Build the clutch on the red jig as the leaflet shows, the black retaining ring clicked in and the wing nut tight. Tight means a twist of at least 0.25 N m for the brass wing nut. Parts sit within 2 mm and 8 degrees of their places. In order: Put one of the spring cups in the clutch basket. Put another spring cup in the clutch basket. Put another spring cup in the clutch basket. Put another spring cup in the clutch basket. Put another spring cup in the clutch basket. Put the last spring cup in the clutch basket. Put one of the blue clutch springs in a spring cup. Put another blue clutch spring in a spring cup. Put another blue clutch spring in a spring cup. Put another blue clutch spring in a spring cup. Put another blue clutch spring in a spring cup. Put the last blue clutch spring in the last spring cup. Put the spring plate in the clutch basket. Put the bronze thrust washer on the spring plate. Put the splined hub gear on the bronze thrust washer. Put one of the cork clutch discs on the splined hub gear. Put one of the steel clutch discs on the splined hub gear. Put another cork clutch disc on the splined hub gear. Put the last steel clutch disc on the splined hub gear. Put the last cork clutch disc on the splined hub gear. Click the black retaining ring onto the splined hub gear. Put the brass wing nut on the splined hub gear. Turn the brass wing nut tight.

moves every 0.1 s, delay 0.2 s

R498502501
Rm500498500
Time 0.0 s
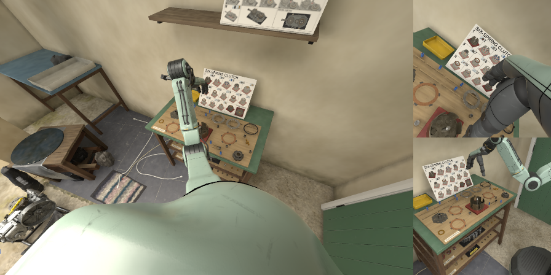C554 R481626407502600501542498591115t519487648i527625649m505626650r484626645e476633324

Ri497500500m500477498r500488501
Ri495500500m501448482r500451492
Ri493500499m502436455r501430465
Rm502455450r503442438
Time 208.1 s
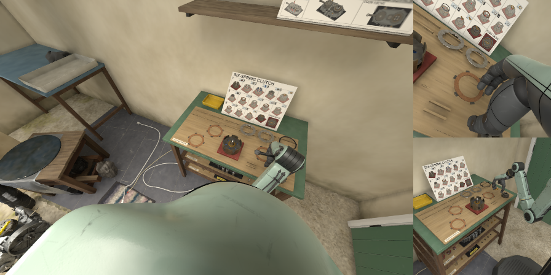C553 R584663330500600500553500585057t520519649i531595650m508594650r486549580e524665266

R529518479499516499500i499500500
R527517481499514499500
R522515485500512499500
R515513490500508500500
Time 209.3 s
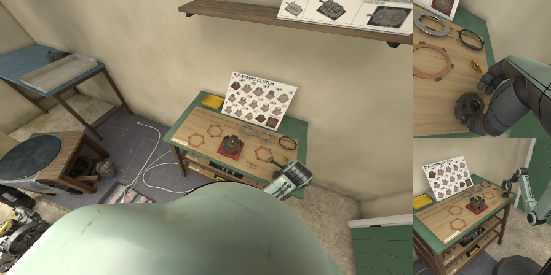C553 R602675315500600500580500560058t520517649i530595650m508595650r486549580e521666260

R501510501
R500508501
hold
hold
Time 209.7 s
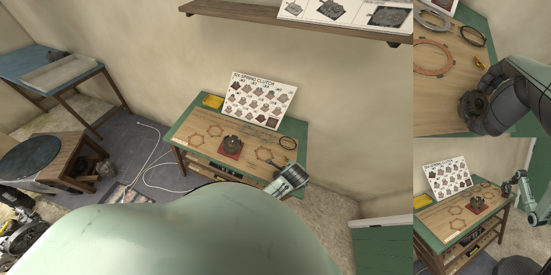C553 R603679315500600500580500560058t520517649i530595650m508595650r486549580e520666259

R501502502
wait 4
R500502500
hold
hold
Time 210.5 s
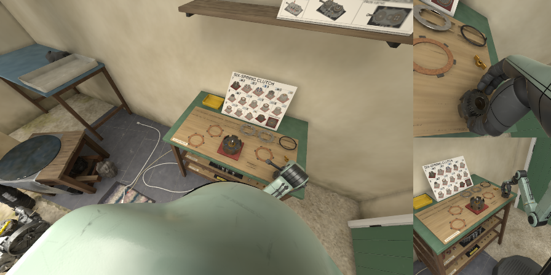C553 R603680315500600500580500560058t520517649i530595650m508595650r486549580e519666259

hold
R501502502t500504500i500497500m500497500
Rt500507500i500493500m500493500
Rt500510500i500490500m500490500
Rt500511500i500489500m500489500
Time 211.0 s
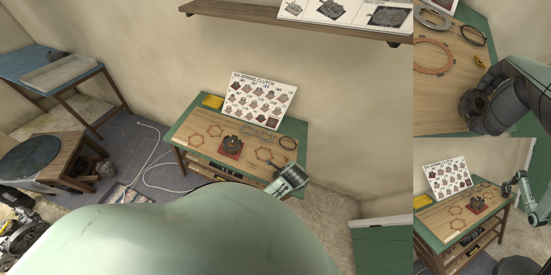C553 R603680315500600500580500560055t520519649i530593650m508593650r486549580e519666259

Rt500510500i501500500m500501500
Rt500502499i500499499m500500499r500500499
Rt501511497i499494498m500495498r500500497
Rt502519495i498487498m500489497r500500496
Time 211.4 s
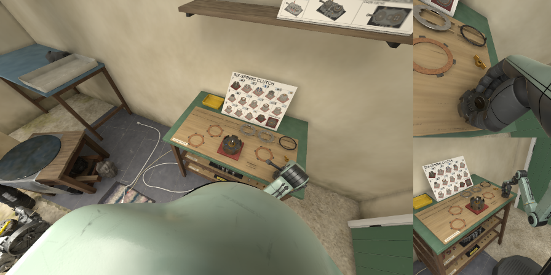C553 R603680315500600500580500560040t520527649i531586650m508587650r486549580e519666259

Rt502522494i499487497m500489497
Rt502524494i499486497m500489497r500500497
Rr500500497
Rr500500497
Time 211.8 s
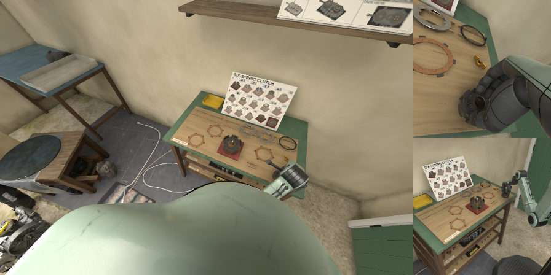C553 R603680315500600500580500560036t520528648i531584650m508584649r486549576e519666259

Rm499489497r500501497
R499499502r500501497
R497495504
R494490506r500501497
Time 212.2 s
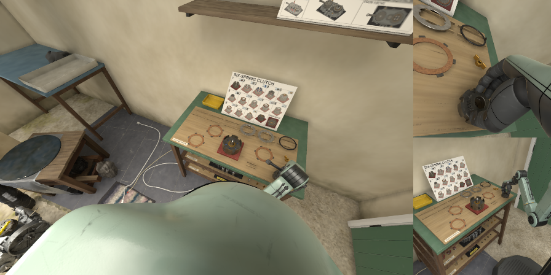C553 R603680315500600500580500560036t520528648i531584650m508584649r486549573e519666259

R491485509500499500500
R486482513500498500500
R481483517500498500500r500501498
R476484520500498500500
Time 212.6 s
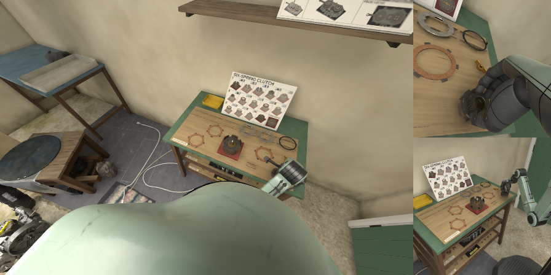C553 R599675318500600500580500561036t519528648i531583650m508583650r486551569e519666260

R473483522500498500500
R469480525500497501500
R466478528500496501500
R464479530500496501500
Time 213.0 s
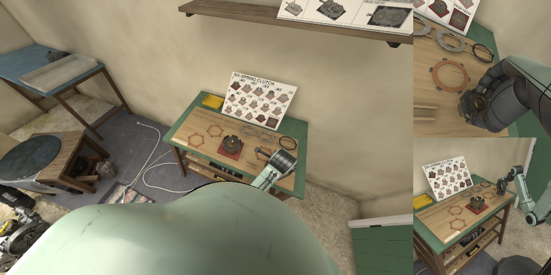C553 R588667326501600500577500563036t519528648i531583650m507583650r486551567e519666262

R462481531500496501500
R461483532500495501500
R460485533500495501500
R460488533501496501500
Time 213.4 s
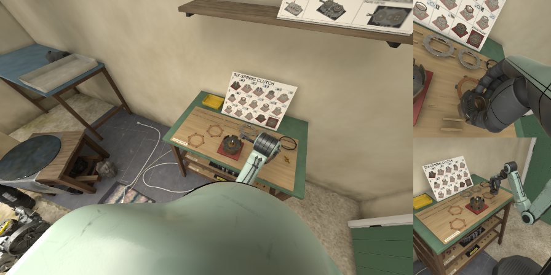C553 R573658337501600500574500567036t519528648i531583650m507583650r486551567e520665270

R460491533501496501500
R461494532500496501500
R465497530500496501500
R471501524500497501500t503524493i497487497
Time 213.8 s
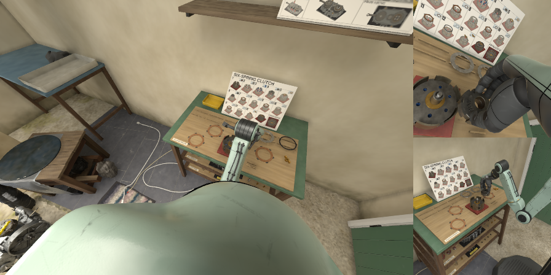C553 R553653353501600500568500573036t519528648i531583650m507583650r486551567e518663279

R478503519500498501500
R486503512
R495501506501499500500
hold
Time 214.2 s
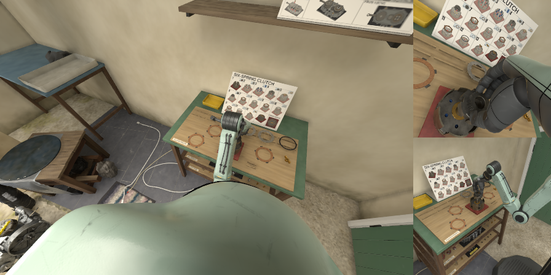C553 R541653362500600499566501575036t520529648i530584650m507584650r486551567e514661285

R500500502
hold
hold
hold
hold
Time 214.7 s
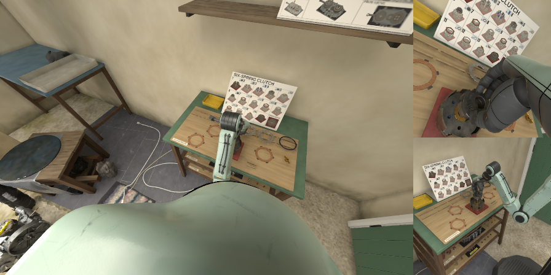C553 R540653363500600500565500576036t520529648i530584650m507584650r486551567e514661285

R499500502
hold
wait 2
R500504503500499500500
R500509503t501523494m501489496
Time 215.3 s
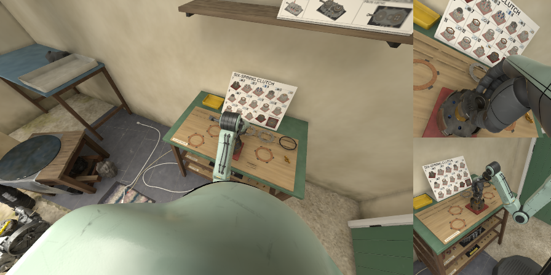C553 R540653363500600500565500576036t520529648i530584650m507584650r486551567e514661285

R500513502500498500500
R500515502
R500516502
R499515502
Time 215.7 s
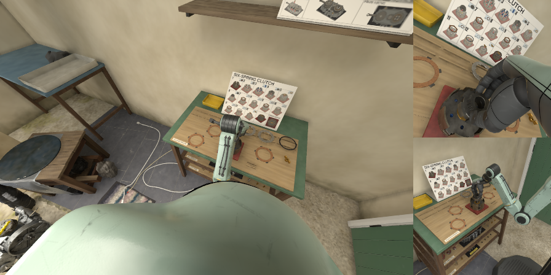C553 R540658363500600500563500577036t520529648i530584650m508584650r486551567e513662282

R499512502
R500510502
R500508502
R500506502
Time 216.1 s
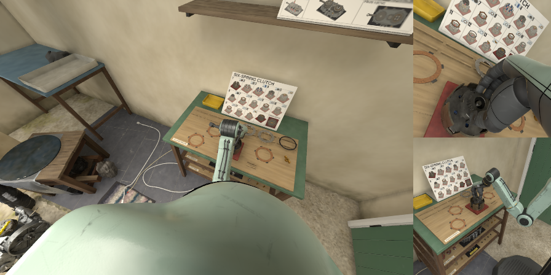C553 R540663363500600500563500577036t520529648i530584650m508584650r486551567e513664277

hold
hold
hold
hold
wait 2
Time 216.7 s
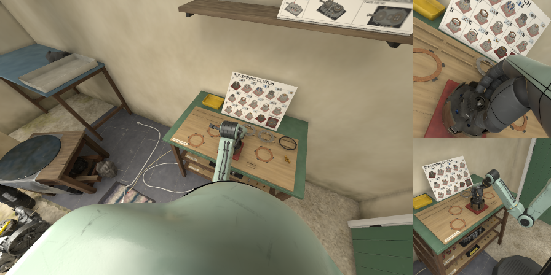C553 R540666363500600500563500577036t520528648i530584650m508584650r486551567e512664276

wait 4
R499502502t501520495i499488497m500490496
Rt500509498i499495499m500496498
Rt500499500i499500500m500501500
R500500502i499501500
Ri500501500m500501500
Rt501500500i500501500m500501500
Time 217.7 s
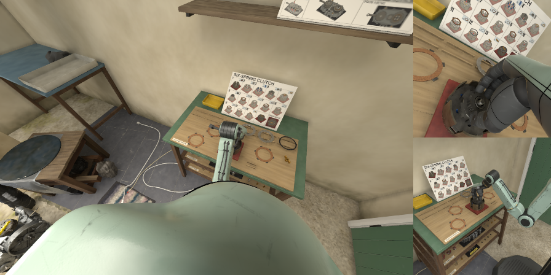C553 R540666363500600500563500577037t520528648i531584650m508584649r486551567e512664275

Rt500499500i500502500m500502500
Rt500494500i500506500m500506500r500499502
Rt500491500i500508500m500507500r500499506
Rt500494500i500506500m500506500r500499506
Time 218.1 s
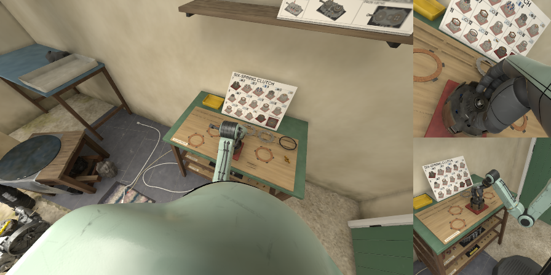C553 R540666363500600500563500577042t520525649i530587650m508587650r486551567e512664276

Ri500502500r500499507
Rr500499506
Rr500499505
R500499502r500499503
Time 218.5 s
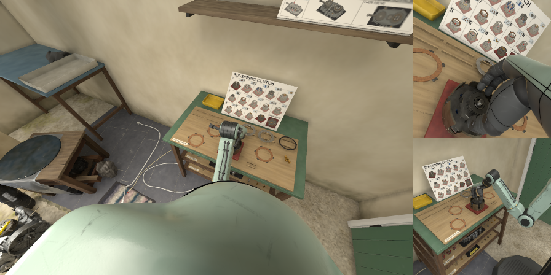C553 R540666363500600500563500577056t520518649i530594650m508594650r486550574e512664276

R500496502
R500493503
R500491503
R499489502
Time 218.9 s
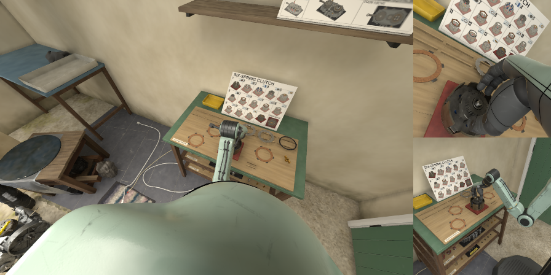C553 R540665363500600500563500577056t520518649i530593650m508594650r486548579e512664277

R499489502
R500494502
hold
R500501503
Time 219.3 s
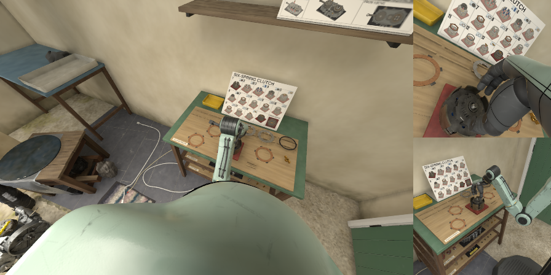C553 R540659363500600501563500577056t520518649i530593650m508594650r486548579e513663280

hold
hold
Rt500498501i500504501m500497499
Rt500490502i497513502m499481489
Rt500479501i494521501m498466470
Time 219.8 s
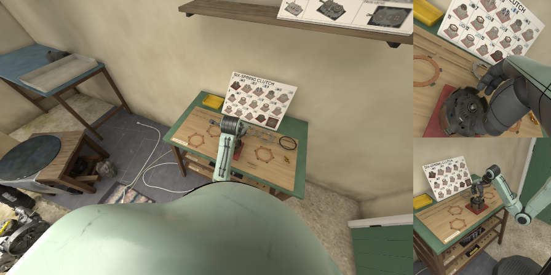C553 R540658363500600500563500577056t520518649i530593650m508594650r486548579e513663281

Rt500474498i493525497m500465452
Rt500480497i493518496m503480459
Ri495509497m501495475
Rm500499489
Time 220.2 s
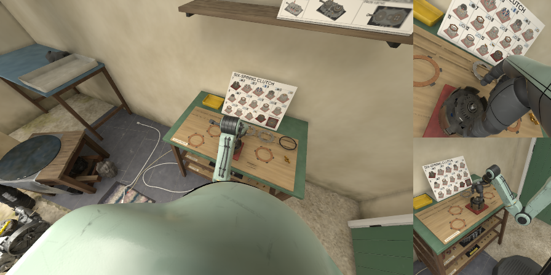C553 R540659363500600500563500577070t520498650i525616651m507559618r486548579e513663281

Rm500499494
Rm500499497
hold
hold
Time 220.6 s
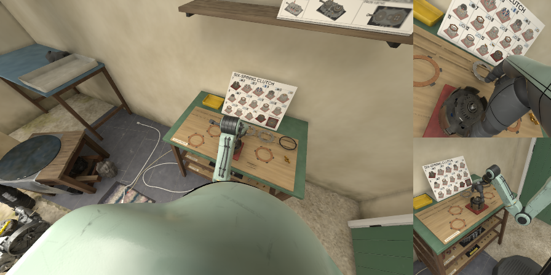C553 R540659363500600500563500577082t519487648i520625648m508553591r486548579e513663281

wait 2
R494503508500496499500t500507501i500491502
R487504515500492499500t500510501i500488502
R481507521501489499500t500512501i500486501
R477510524502486499500t500511500i500489500
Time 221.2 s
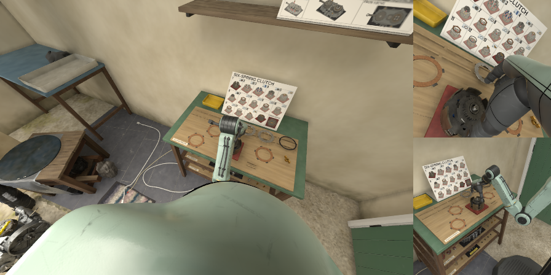C553 R538659365501600500560499580075t520491648i520619650m508552590r486548579e513663281

R476512526502483499500t500511500i500490500
R476515527502482500500t500510500i500490495
R475525526503483500500t500509496i500489489
R476534525503484500500t500510488i501490484
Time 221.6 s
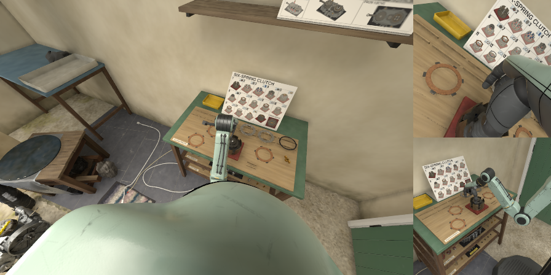C553 R529663375502600502540497592053t520506649i520604650m508552590r486548579e512662283

R479537523502486500500t501510484i502492486
R482535520502489500500t501507487i502492492
R487530514502493500500t502506491i502491497
R493523509502496501500t501508495
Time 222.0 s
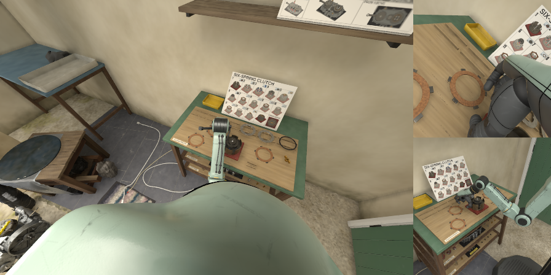C553 R519676385502600505518495598032t521520635i522589632m508552590r486548579e511663281

R497514505t501510498i501495500
Rt500508499i500495500
Rt500506500
Rt500501500
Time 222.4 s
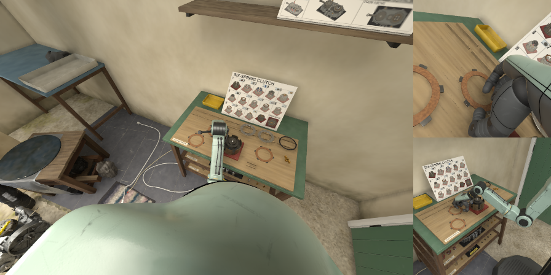C553 R516683387501600507513493599018t522529629i523581631m508552590r486548579e510663280

Rt500501500
Rt500502500
R500503503t501501499i501497499m500500499
R500504503t500501500i500499500m500501500
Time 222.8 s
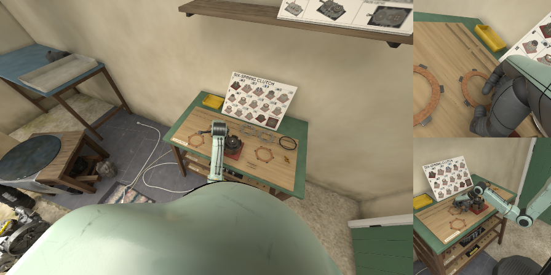C553 R516683387501600507513493599013t522533629i523578631m508552590r486548579e510663279

Ri500501500m500501500
Ri500501500m500500501
hold
hold
hold
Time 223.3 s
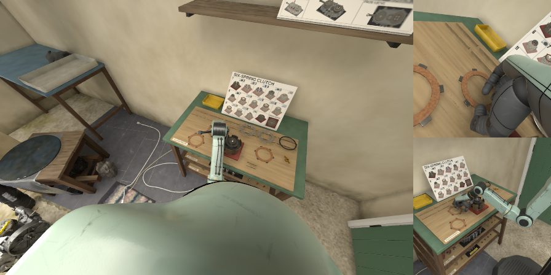C553 R516684388500600507513493599011t522535629i523577631m508553590r486548579e510663279

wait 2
R499507502500499499500
R499512502
R500514502
R500513503
R500511503
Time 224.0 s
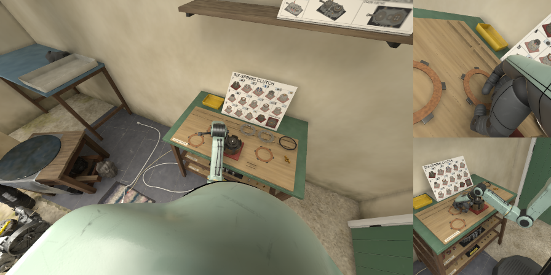C553 R516686387501600507512493599011t522535629i524577630m508553590r486548579e510664278

R500508502
hold
R499505502
hold
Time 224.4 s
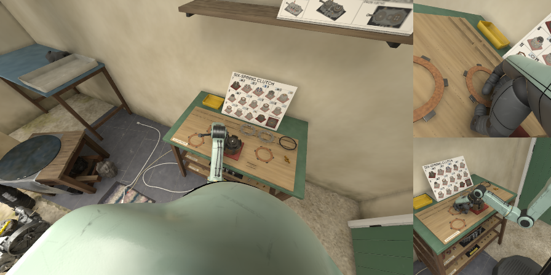C553 R516689388501600507512493599011t522535629i524577630m508553590r486548579e510664277

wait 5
Rt500503500i500497500
R500505503t500505500i500495500
hold
Ri500495500
R500505502i500495500
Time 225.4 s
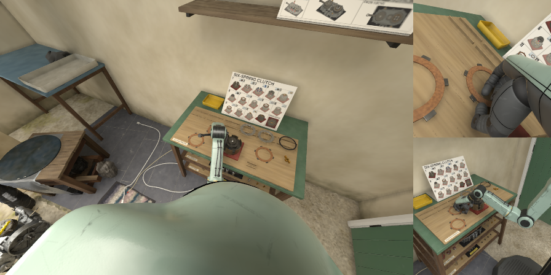C553 R516689388501600507512493599007t522538628i524575630m508552590r486548579e510664277

Ri500495500
Rt500501501i500495500
Rt500503501i500495500
Rt500504501i500501500
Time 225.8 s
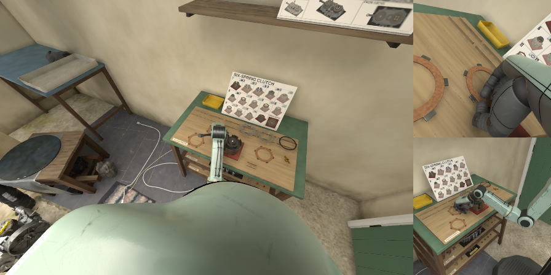C553 R516689388501600507512492599001t522541628i524569631m508552590r486548579e510664277

R499505502499499500500t500501500i500498499m500500499
Rt501503498i501496497m500500497r500500498
Rt501504497i501493496m500499496r500500496
Ri501494497m500500496
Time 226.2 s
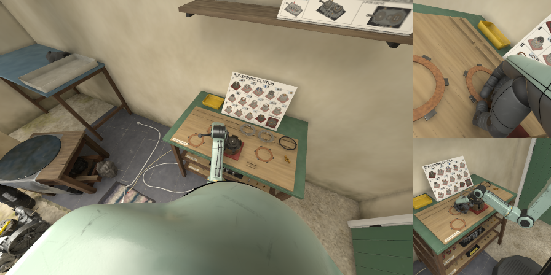C553 R516689388501600507511493599000t522542629i524568631m508552590r486548579e510664278

Rt501506498i501493497m500500496r500500497
Rm500500496r500500497
Rm500500496r500500497
Rm500500496r500501497
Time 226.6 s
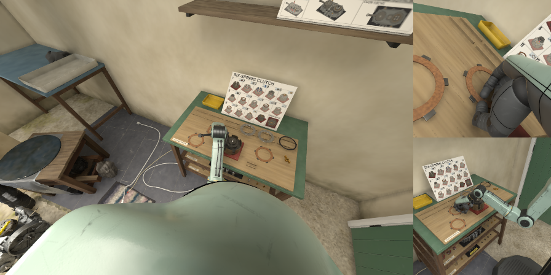C553 R516689388501600507511493599000t522541628i524568631m508552584r486548575e510664278

Rm500500496r500501497
hold
Rm500501497r500501497
hold
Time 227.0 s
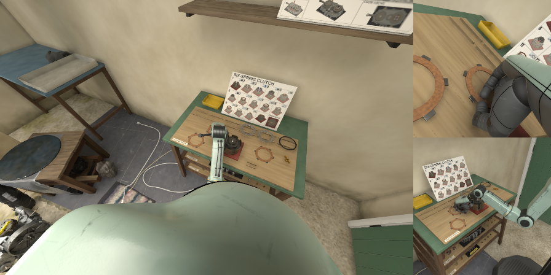C553 R516689388501600507511493599000t522541628i524568631m508552579r486549571e510664278

R500502502
R500496502m500501499r500502499
R499488503
R499482503
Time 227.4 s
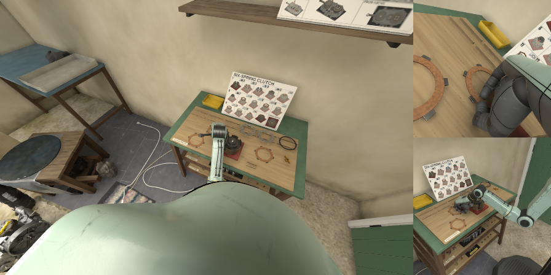C553 R516689387501600507511493599000t522541629i524567631m508553577r486550568e510664277

R501478503
R504474504
R513475509
R524478515
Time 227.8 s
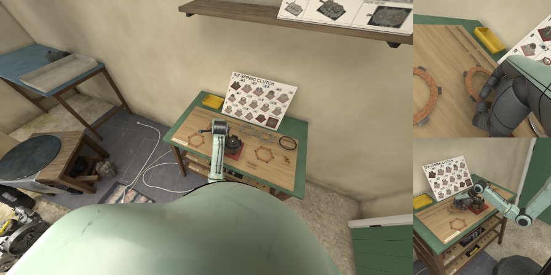C553 R517679388501600507511493599001t522541629i524567631m508554576r486552568e510663280

R535487520
R542495523
R542501523500499500500
R538506521
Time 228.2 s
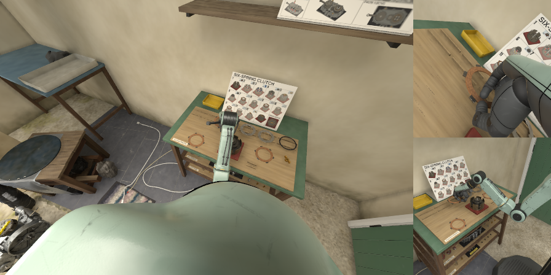C553 R529670394501600507511493599001t522541629i524567631m508554576r486552568e515659290

R530510517
R520514512
R510515508
R504514504
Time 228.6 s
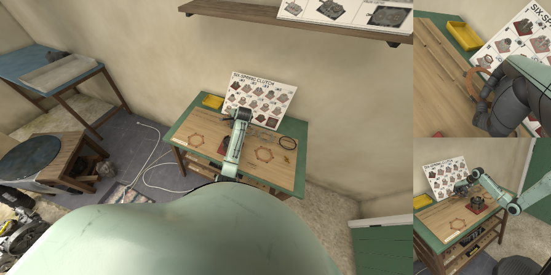C553 R544673401500600506510494599001t522541629i524567631m508554576r486552568e522655297

R500514503
R500514503
R500514503
R500515503
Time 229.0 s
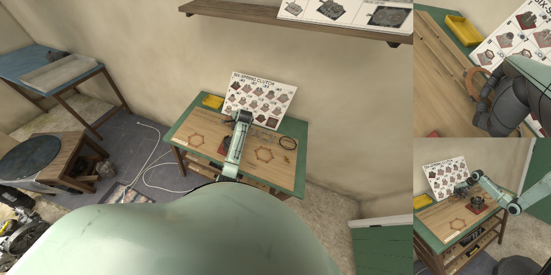C553 R546678402501600507510493599001t522541629i524567631m508554576r486552568e523655297

R500515503
R500515503
R500514503
R500513502
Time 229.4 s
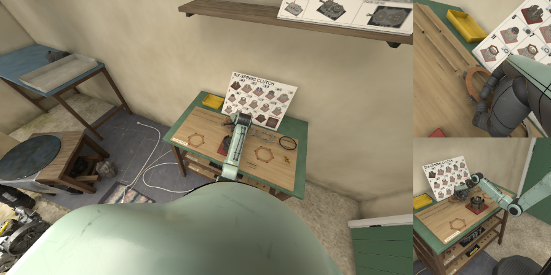C553 R546683402501600507510493599001t522541629i524567631m508554576r486552568e522656295

R500509503
R500505503
hold
hold
